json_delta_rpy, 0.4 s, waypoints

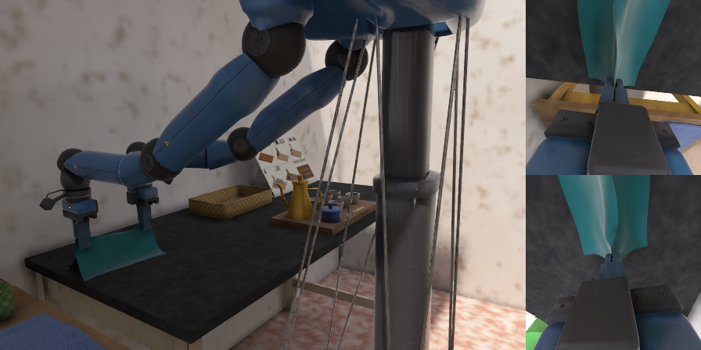R 648 -1 877, 0 0 -100, 98 -21 0, 2. L 689 192 879, 0 0 -100, -98 20 0, 6. Base. Camera -264 903 1255, 47 -86 -18, -88 -47 -3

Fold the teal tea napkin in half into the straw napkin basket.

{"right": {"position": {"x": -0.2, "y": 0.1, "z": 37.5}, "rotation": {"roll": 0.1, "pitch": 0.0, "yaw": 0.0}, "grip": 0.00}, "left": {"position": {"x": -0.3, "y": 0.1, "z": 37.2}, "rotation": {"roll": -0.1, "pitch": 0.1, "yaw": 0.0}, "grip": 0.08}, "base": {"forward": 0.1, "left": 0.2, "turn_left": 0.0}}
